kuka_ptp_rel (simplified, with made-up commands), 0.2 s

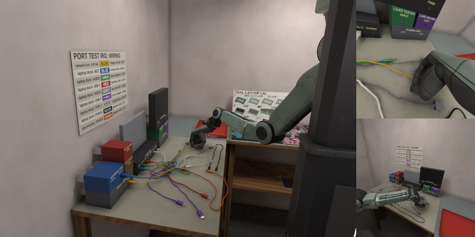R joints -41 30 66 19 -65 -7, 525 512 -1, -24 11 -96, 63 77 -7, 0, tips 23 45 129, 25 62 130, 8 53 80, -13 49 72. Torso joints 648. Base. Camera -743 310 545, 94 23 -27, 24 -97 1

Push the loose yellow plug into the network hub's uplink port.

PTP_REL {A1 0.10, A2 -0.06, A3 0.93, A4 -0.08, A5 -0.86, A6 0.21}
SET_middle({middle_x 0.0, middle_y 0.0, middle_z -1.3})
SET_ring({ring_x 0.0, ring_y 0.6, ring_z -2.0})
